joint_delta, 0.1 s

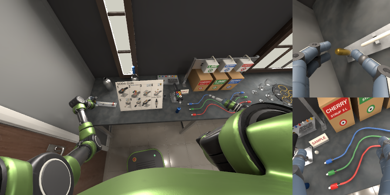R joints 73 19 84 76 -106 45, 427 -665 229, 80 -14 -59, -34 -91 -25, 126, tips 0 -75 146, 12 74 147, -12 74 147. L joints 23 19 75 22 -87 6, 673 397 95, 75 9 -66, -50 -58 -65, 37, tips 0 27 146, 12 -27 147, -12 -27 147. Torso joints 764. Base. Camera 103 -13 897, 54 -9 -84, -17 -99 0

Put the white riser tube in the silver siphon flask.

L485538456429468421484t500486495i500511497m500511497
